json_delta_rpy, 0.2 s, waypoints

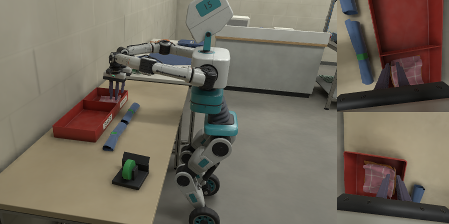R 613 -44 89, 9 0 -100, -100 -1 -9, 22. L 612 85 89, 9 0 -100, 100 0 9, 22. Base. Camera 41 1673 770, 13 -90 -42, -99 -16 5

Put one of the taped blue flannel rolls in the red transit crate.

{"right": {"position": {"x": -3.4, "y": -2.0, "z": 19.1}, "rotation": {"roll": 0.0, "pitch": 0.4, "yaw": 0.0}}, "left": {"position": {"x": -3.6, "y": -1.2, "z": 19.1}, "rotation": {"roll": 0.5, "pitch": 0.4, "yaw": 0.0}}, "base": {"forward": -0.4, "left": 0.0, "turn_left": 0.0}}
